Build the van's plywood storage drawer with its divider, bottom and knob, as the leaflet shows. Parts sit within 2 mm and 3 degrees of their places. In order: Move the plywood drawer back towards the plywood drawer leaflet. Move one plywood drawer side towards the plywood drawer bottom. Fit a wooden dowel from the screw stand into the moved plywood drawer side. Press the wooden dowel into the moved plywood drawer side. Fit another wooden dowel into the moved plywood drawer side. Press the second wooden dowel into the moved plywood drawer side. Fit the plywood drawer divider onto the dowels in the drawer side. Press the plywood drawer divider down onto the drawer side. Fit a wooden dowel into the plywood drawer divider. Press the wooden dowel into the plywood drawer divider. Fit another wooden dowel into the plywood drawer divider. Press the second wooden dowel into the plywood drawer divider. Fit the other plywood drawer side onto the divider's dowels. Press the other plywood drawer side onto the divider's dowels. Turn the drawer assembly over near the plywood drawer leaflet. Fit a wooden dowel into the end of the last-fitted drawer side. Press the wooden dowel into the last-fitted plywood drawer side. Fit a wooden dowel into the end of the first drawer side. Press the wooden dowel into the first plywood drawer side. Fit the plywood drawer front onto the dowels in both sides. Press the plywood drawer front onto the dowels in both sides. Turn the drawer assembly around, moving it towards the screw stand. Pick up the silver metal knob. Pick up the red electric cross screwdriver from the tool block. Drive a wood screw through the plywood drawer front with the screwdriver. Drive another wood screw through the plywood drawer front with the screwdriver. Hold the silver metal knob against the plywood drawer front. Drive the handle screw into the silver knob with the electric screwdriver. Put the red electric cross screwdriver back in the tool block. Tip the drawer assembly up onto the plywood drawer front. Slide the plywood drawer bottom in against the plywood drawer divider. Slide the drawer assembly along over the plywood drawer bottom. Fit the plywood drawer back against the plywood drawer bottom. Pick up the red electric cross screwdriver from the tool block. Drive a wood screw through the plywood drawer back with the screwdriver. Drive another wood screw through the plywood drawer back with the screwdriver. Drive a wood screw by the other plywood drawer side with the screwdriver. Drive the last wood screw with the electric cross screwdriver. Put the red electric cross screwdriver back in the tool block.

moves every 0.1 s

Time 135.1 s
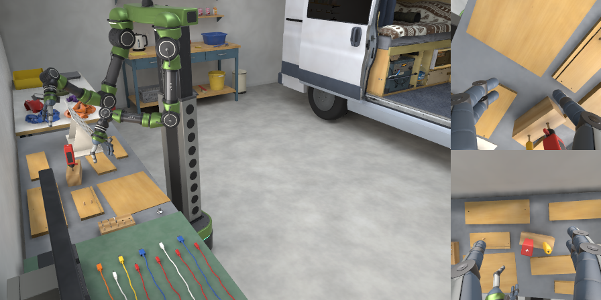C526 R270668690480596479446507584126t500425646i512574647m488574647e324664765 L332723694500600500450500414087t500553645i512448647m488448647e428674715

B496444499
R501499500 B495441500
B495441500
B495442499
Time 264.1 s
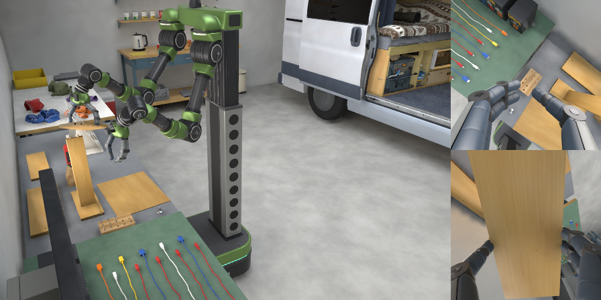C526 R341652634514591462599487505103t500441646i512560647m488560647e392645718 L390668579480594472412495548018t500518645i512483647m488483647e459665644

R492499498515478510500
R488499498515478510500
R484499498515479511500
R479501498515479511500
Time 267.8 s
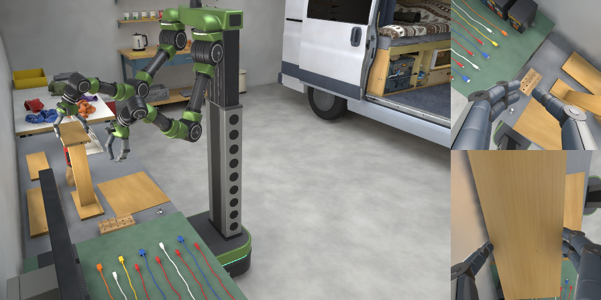C526 R327661631499600502586499550104t500441645i512561647m488561646e387632708 L390668579480594471412495548018t500518645i512483647m488483647e459665644

R501496501t500499500i500501500m500501500
R501493501t500498500i500502500m500502500
R502483502t500497500i500503500m500503500
R502472502t500491500i500507500m500507500
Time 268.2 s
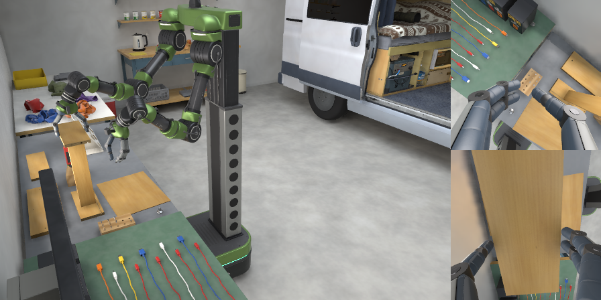C526 R327659631499600502586499550110t500438645i512565646m488565646e388631708 L389668579480594472412495548018t500518645i512483647m488483647e459665644

R501468502499500500500t500489500i500509500m500508500
R501471502t500492500i500504500m500504500
R500481502t500497500
R500490502
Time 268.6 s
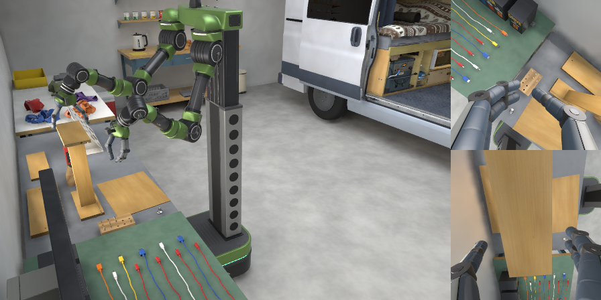C526 R327649631499600501586500550126t500427645i512571647m488571646e386628706 L390668579480594472412495548018t500518645i512483647m488483647e459665644

hold
R501498502
hold
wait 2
R507499501496504497500t500505500i500496500m500495500
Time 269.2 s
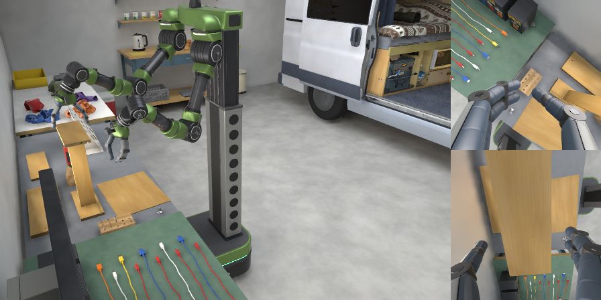C526 R327649631499600502586500550126t500428645i512571647m488571646e386628706 L390668579480594472412495548018t500518645i512483647m488483647e459665644

R515499499492510494500t500513500i500488500m500487500
R524499496487517489500t500513500i500488500m500487500
R529498493484522485500t500512500i500489500m500488500
R530496490482525482500t500512500i500489500m500487500
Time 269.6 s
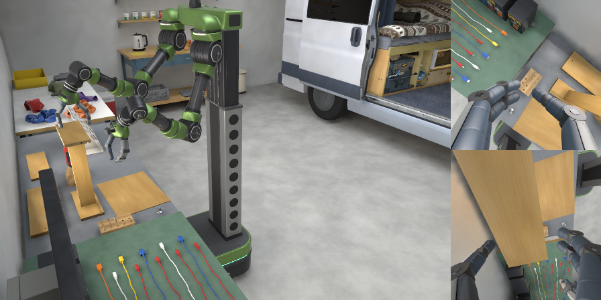C526 R334649629510599487594495535099t500441645i512558647m488557646e388631708 L390668579480594472412495548018t500518645i512483647m488483647e459665644

R527494488481527481500t500513500i500488500m500487500
R522492486481528481500t500512500i500489500m500487500
R517490485481529480500t500512500i500488500m500488500
R513488485482529480500t500512500i500488500m500488500
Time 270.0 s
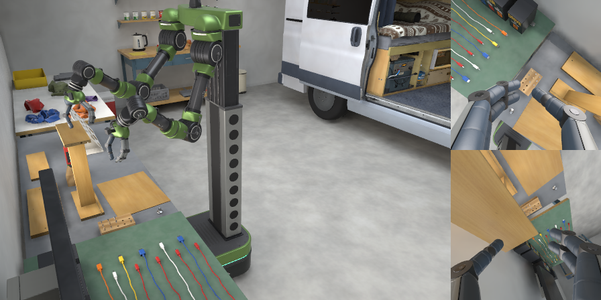C526 R343646623522589460597478505070t500456645i512545647m488542646e389635710 L390668579480594472412495548018t500518645i512483647m488483647e459665644

R509487486483529479500t500512500i500488500m500488500
R505485487483530479500t500512500i500488500m500488500
R502484488484530479500t500512500i500488500m500488500
R499485489485530479500t500512500i500488500m500488500
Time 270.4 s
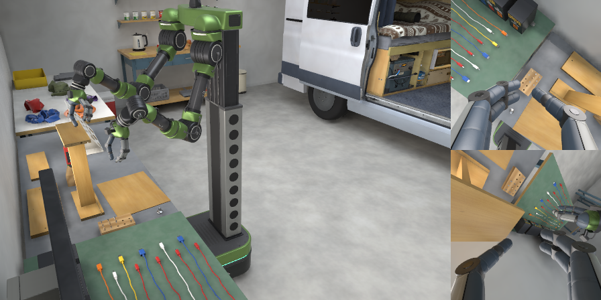C526 R345641617524572434585452479041t500471646i512530647m488528646e389637712 L390668579480594472412495548018t500518645i512483647m488483647e459665644

R495485490486530479500t500511500i500487500m500489500
R492485492486531479500t500505499i500495499m500496499
R489486494487531479500t500519492i500484495m500485495
R487487496488531479500t500503499i500497499m500498499
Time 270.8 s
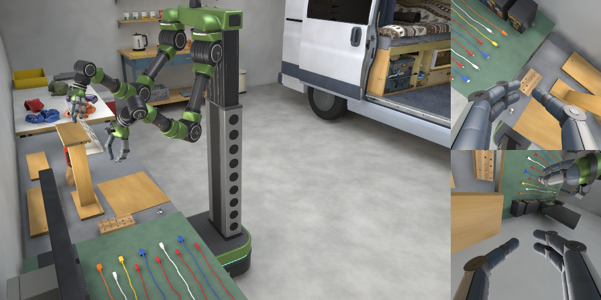C526 R343636613514556419562431463022t500481645i512520646m488519646e388638713 L390668579480594472412495548018t500518645i512483647m488483647e459665644

R485488498489531478500t500514494i500488496m500489496
R483490500489531478500t500493504i500503502m500504503
R481491503490532478500t500504499i500496499m500496499 L499498502
R479494505491532478500t500491504i500506503m500506503 L493492507501500499500
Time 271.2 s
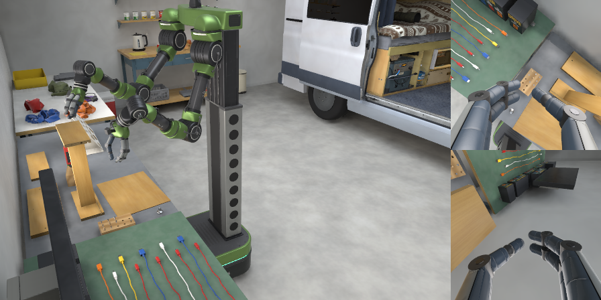C526 R336632612491542410520412457008t500488643i512513645m488513645e388639714 L389668579480594472412495548018t500518645i512483647m488483647e459665644

R479496508492532477500i500504502 L485485512502501498500
R479498510493531477500 L474477521504502496500
R479500511493531477500 L464472528505502495500
R480502513494532477500 L456470534506502493500
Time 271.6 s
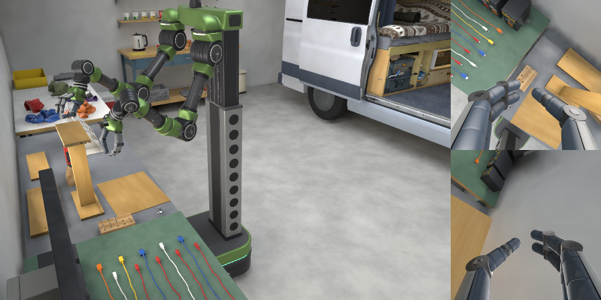C526 R329631614471540413484408463017t500483645i512516647m488516646e386638715 L383663584482595475413497549018t500518645i512483647m488483647e452661641

R481504515495532477500 L450470538507503492500
R482506517496532476500 L447472540508503492500
R484508518496531476500 L446475541508504492500
R486510520497531476500 L445480542508504492500
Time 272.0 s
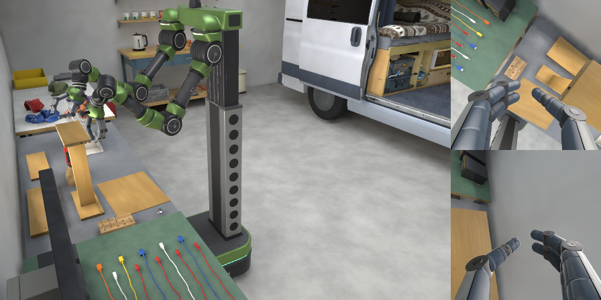C526 R320634620450548428444419485017t500482645i512516647m488517647e385637715 L363652598492599485415501552018t500518645i512483647m488483647e436652639

R488511520498531476500 L445483542507504492500
R491512521499531476500 L449489540507503493500
R493513521500531475500 L455494536506503494500
R496514522501531475500 L465499528505502496500
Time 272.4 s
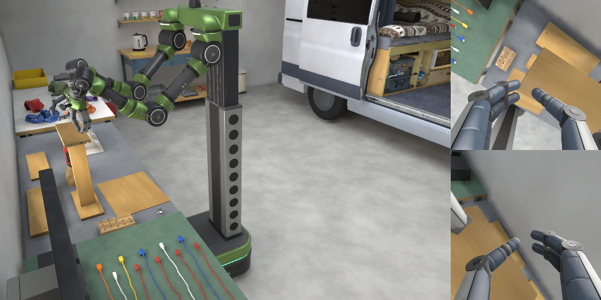C526 R316639627443563448422439512017t500482645i512516647m488517647e383636716 L345648612501600494417505556018t500518645i512483647m488483647e421641641

R498513521502531475500 L476500520504501497500
R501512520502531475500 L487501511
R504512519503531475500
R507512519504530475500
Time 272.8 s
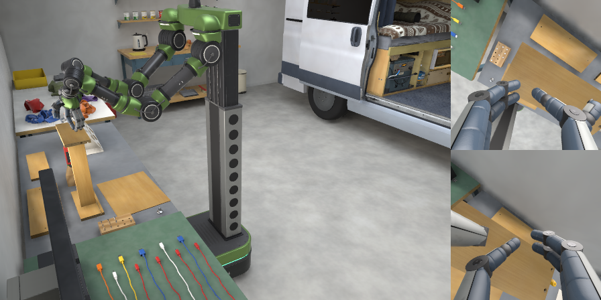C526 R316644634450581471417464542017t500482645i512516647m488517647e380633715 L338648617504600497418505557018t500518645i512483647m488483647e416636642

R508510518505530475500
R509508516505530474500
R510506513506529474500 L501499502
R509503510506528475500
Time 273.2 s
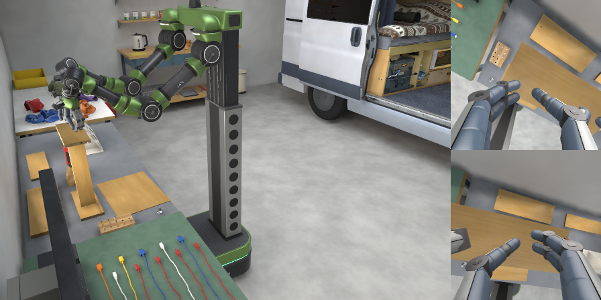C526 R319648640471595492429485569017t500482645i512516647m488517647e376629714 L338648617504600497418505557018t500518645i512483647m488483647e417637642

R507502507506525477500
R504500504505520482500
R503499502504514487500
R502499502502508493500
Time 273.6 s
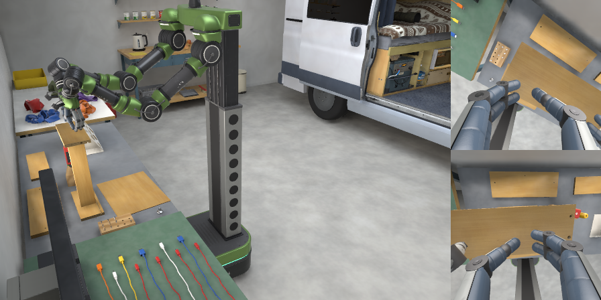C526 R321649642494600503447494585017t500482645i512516647m488517647e372622713 L338648617504600497418505557018t500518645i512483647m488483647e417637642

R502499502501504497500
hold
hold
R501499501
hold
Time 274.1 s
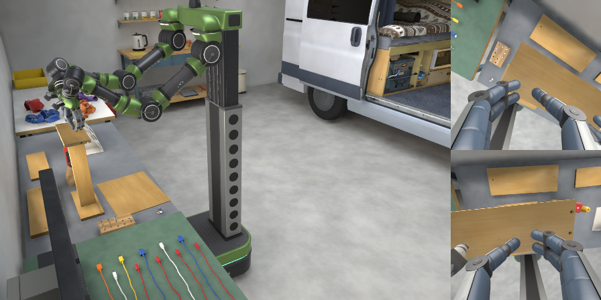C526 R322649642497600505450495586017t500482645i512516647m488517647e372621713 L338648617504600497418505557018t500518645i512483647m488483647e417637642

hold
hold
R501509502 L501508501
R502517502 L501517500499501500500
R502520502500500499500 L501520500
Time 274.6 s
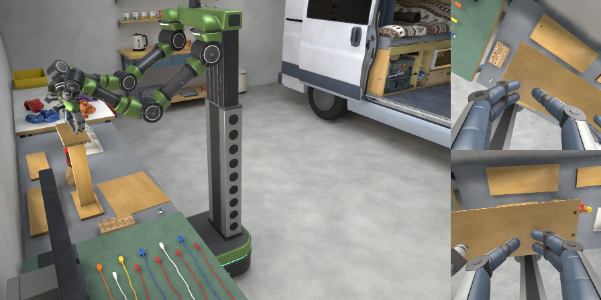C526 R322651642497600505450494586017t500482645i512516647m488517647e372622713 L338651617504600497418505557018t500518645i512483647m488483647e417638643

R501516501 L500516501
R501511501 L500512501
R501509501 L501510502
R501509502 L501508501
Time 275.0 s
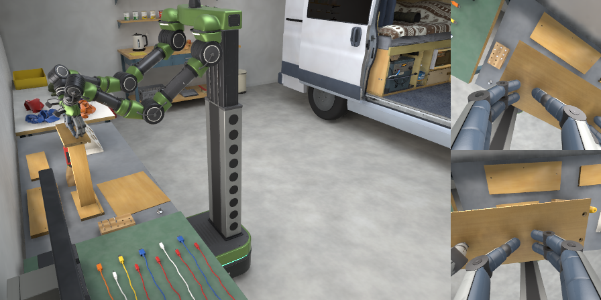C526 R322657642498600505450495586017t500482645i512516647m488517647e373624714 L338657617504600497418505557018t500518645i512483647m488483647e419640644

R501509502 L501508501
R501509502 L501509501
R501512502 L501512501
R500515502 L501514500
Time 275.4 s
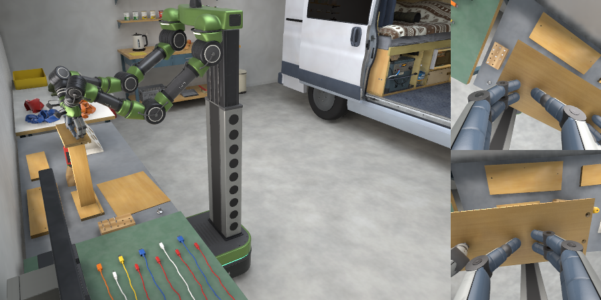C526 R322658642497600503450496586016t500484644i512516647m488517647e373624714 L338658617503600497418504557016t500516644i512483647m488483647e419640644

R499516502t500498502 L501516500
R499518502t500497502 L501518499t500503502
R499520502 L501520499
Rt500496503 Lt500503502i500501500
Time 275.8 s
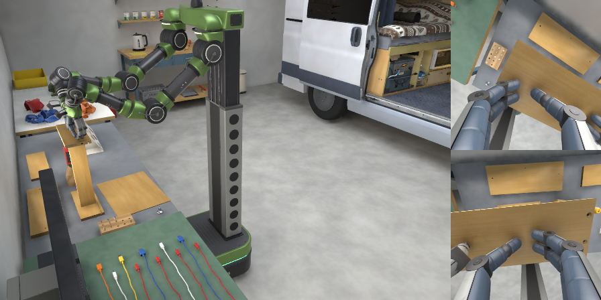C526 R322659642497600502450496586016t500484644i512517647m488517646e373624714 L338659617502600497418503557016t500516644i512483646m488483646e420641644

Rt500495503 Lt500497500i500505499m500505499
L500520498t500492497i500509497m500509497
Rt500494503 Lt500489496i500511496m500512496
Rt500494503 Lm500509497
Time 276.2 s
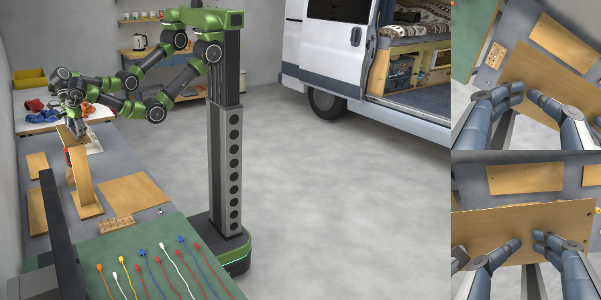C526 R322659642497600502450497586016t500485644i512517647m488518646e372624714 L338660617503600496418504557000t500508640i512491643m488490642e420641644

R499520502t500493504
Rt500492504 Lt500501502i500500502m500501502
Rt500491505m500498501 Lt500505503i500497503m500498503
Rt500490505 Lt500507504i500495503m500496503
Rt500489505 L498516500t500509505i500494504m500494504
R498522502t500488505m500497500 L497518501i500493504
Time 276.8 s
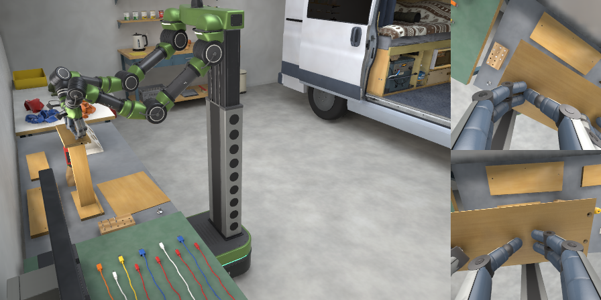C526 R322659642497600502450497586015t500486645i512517647m488518647e372624714 L339660617503600496418505557000t500505640i512493642m488492642e420641644

R497524503t500487505 L496520501t500510505m500493504
R495525503 L494522502t500511505i500492504
R494527503t500486504m500497499 L493524502m500493504
R493528503t500485504 L492526502t500512505
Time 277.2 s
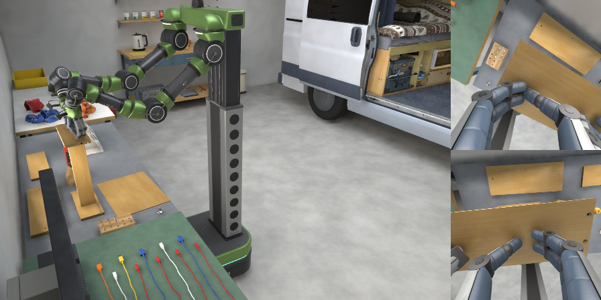C526 R322659642497600502450497586015t500485645i512517647m488518647e372623715 L338660617503600496418505557000t500505640i512492642m488491642e419640644

R493529503 L492528502
R493528503t500484505m500498500 L493528501
R494528502
Rt500484505
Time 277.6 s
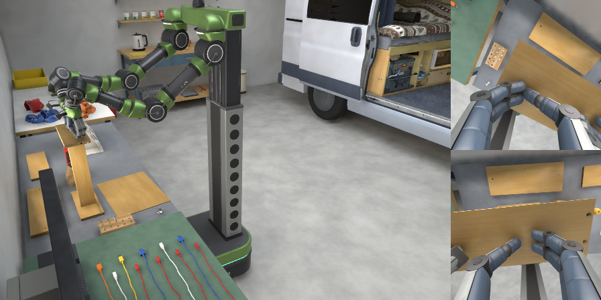C526 R321659642497600501450498586015t500484644i512517647m488515646e371623715 L338660618503600495418505557000t500505640i512490642m488490642e418639644

hold
Rt500484506m500501500 Li500494504m500494504
Rt500484506
Rt500483506 Lt500511505i500495504m500496504
Lt500510505i500496504
Rm500501500 Lt500509505i500497504m500497504
R495527501 L495527500
R495519501t500482506 L495519500
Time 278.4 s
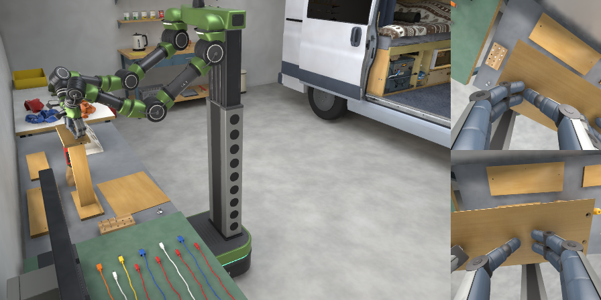C526 R321659643498600501450498586017t500483645i512517647m488516646e371623715 L337660618503600495418505557000t500505640i512489642m488489642e418639644

R495509501 L495509500t500510505
R495499500 L495498500t500511505i500496504
R496489500503500501500t500486504 L496488501m500497503
R498483500t500490502 L498481502
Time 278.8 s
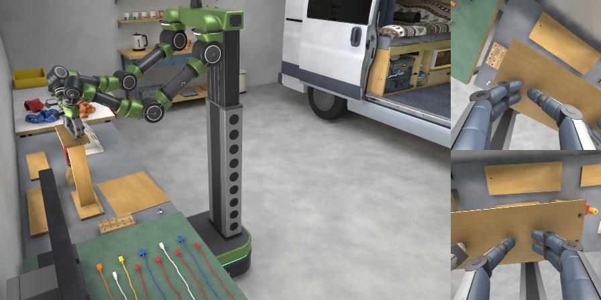C526 R319657643499600503450497586028t500471650i512517647m488517646e371623715 L336659618505600496418506558010t500512644i512485646m488485646e417639644

R502478501t500497500 L502476502t500506502i500498501m500498501
R506480503t500511496 L506480503i500498500
R507488504t500514496 L506488503
Rt500512496 Lt500501500
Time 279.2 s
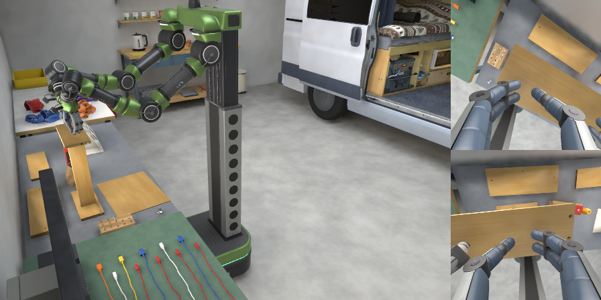C526 R319651643497600504450495586024t500476648i512517647m488517646e371622714 L336652618504600497418505557017t500518646i512484647m488484647e416637643

hold
hold
hold
hold
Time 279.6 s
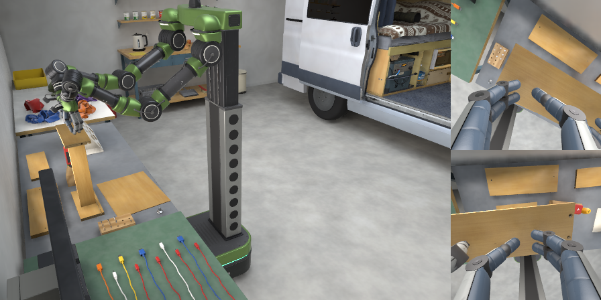C526 R319651643497600504450495586018t500482645i512517647m488517646e371621714 L336652617504600497418505557018t500518646i512483647m488484647e416637643

hold
hold
hold
hold
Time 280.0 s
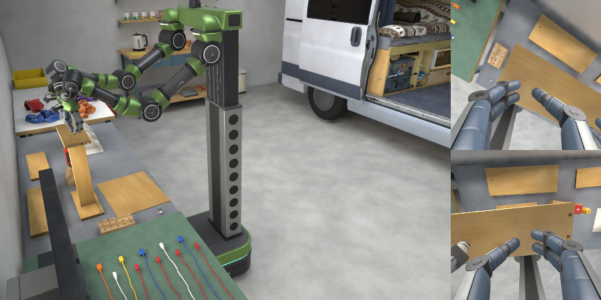C526 R320651643497600504450495586018t500482645i512517647m488517646e371621714 L336652618504600497418505557018t500518646i512483647m488484647e416637643

R501501501 L501501501
hold
hold
hold
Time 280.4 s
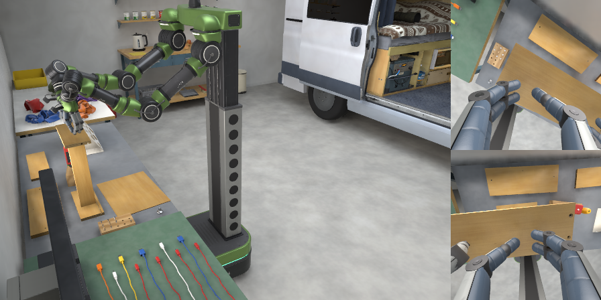C526 R319651643497600504450495586018t500482645i512517647m488517646e371621714 L336652617504600497418505557018t500518646i512483647m488484647e416637643

L513496502497499502500t500504500i500496500m500495500
L525494504493499505500t500511500i500489500m500488500
L542494509488500511500
L551499516484501517500m500493500
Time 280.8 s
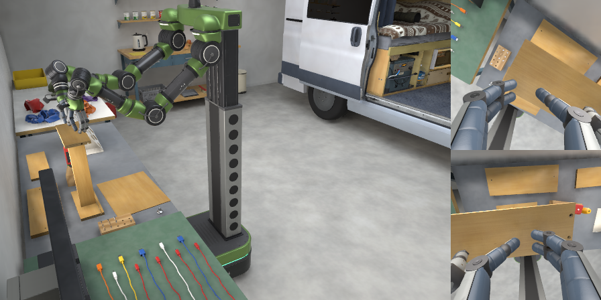C526 R319651643497600504450495586018t500482645i512517647m488517646e371621714 L343651618498599490418504556034t500526646i512475647m488475647e422644646

L549509526482503522500
L540521534481505526500
R501500502 L528533537480507527500
L518543537478507526500
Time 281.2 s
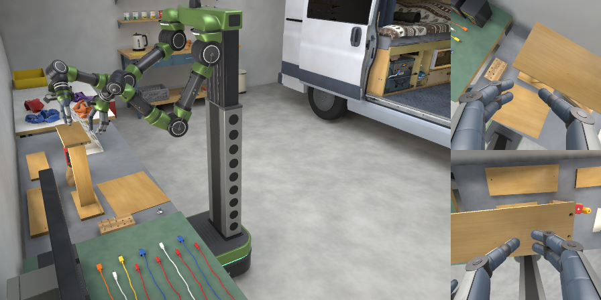C526 R320651643497600504450495586018t500482645i512517647m488517646e371621714 L357657628468590469421493561039t500529646i512472647m488472647e447665661

L513553530475505523500
L510559523472504520500
L506554517472507520500
L501544514474511521500
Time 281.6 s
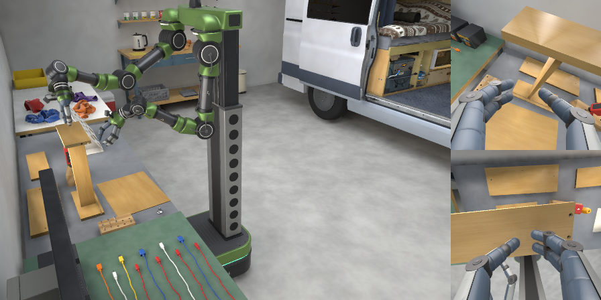C526 R320651643497600504450495586018t500482645i512517647m488517646e371621714 L359673636448568449426493567040t500529646i512472647m488472647e480674676

L499533511478512521500
L499526508481512521500
L499526505484510519500
L498533501486507515500
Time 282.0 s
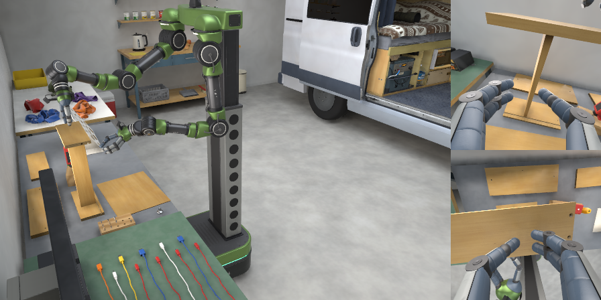C526 R320652643497600504450495586018t500482645i512517647m488517646e371621714 L358686640424535445440496580040t500529646i512472647m488472647e494673680

L497540498487504512500
L495543498489504510500
L488545500490505509500
L482545503491506509500
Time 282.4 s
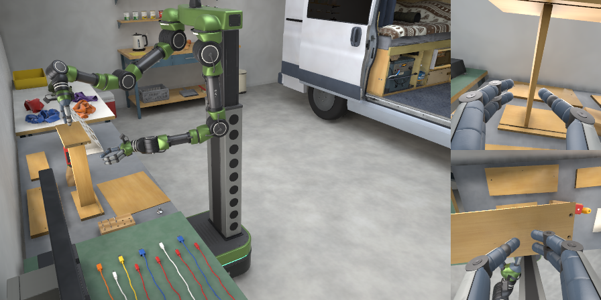C526 R320652643497600504450495586018t500482645i512517647m488517646e371621714 L356700639418517446445500583040t500529646i512472647m488472647e492673679

L478539502492505510500
L479529501494504511500
L485516499496502510500
L492507499497501506500
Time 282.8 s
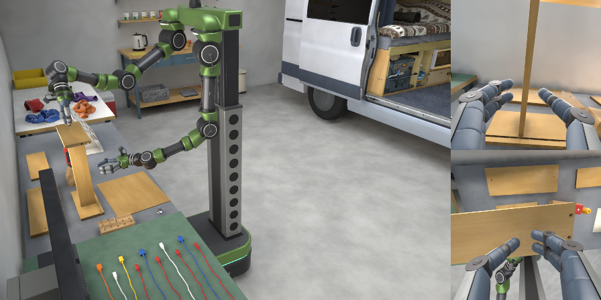C526 R319652643497600504450495586018t500482645i512517647m488517646e371621714 L348712639414503449449500586040t500529646i512472647m488472647e480674676

hold
hold
hold
L500499501
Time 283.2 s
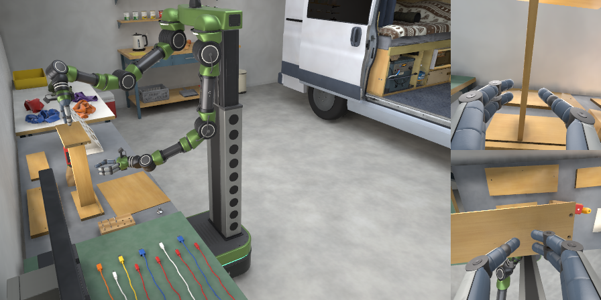C526 R320652643497600504450495586018t500482645i512517647m488517646e371621714 L347713639414500450450500586040t500529646i512472647m488472647e479674675

hold
hold
hold
hold
hold
